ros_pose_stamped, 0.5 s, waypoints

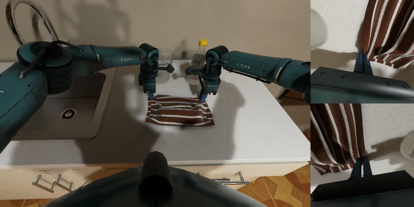R 573 -211 923, -2 1 -100, 100 0 -2, 7. L 581 19 931, 3 -3 -100, -100 1 -3, 2. Base. Head 0 48. Camera 108 0 1404, 67 0 -74, 0 -100 0
right_pose: {position: {x: 0.5728, y: -0.2115, z: 0.9234}, orientation: {x: -0.708, y: -0.707, z: 0.001, w: 0.010}}
right_gripper: {position: 0.0074}
left_pose: {position: {x: 0.5811, y: 0.0194, z: 0.9311}, orientation: {x: -0.703, y: 0.711, z: -0.024, w: 0.000}}
left_gripper: {position: 0.0020}
base: {forward: 0.0000, left: 0.0000, turn_left: 0.000}
head: {pan: 0.002, tilt: 0.838}

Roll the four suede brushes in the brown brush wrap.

right_pose: {position: {x: 0.5669, y: -0.2117, z: 0.9204}, orientation: {x: -0.707, y: -0.707, z: 0.002, w: 0.013}}
right_gripper: {position: 0.0000}
left_pose: {position: {x: 0.5814, y: 0.0193, z: 0.9309}, orientation: {x: -0.703, y: 0.711, z: -0.023, w: 0.000}}
left_gripper: {position: 0.0029}
base: {forward: 0.0002, left: 0.0002, turn_left: 0.000}
head: {pan: 0.002, tilt: 0.836}
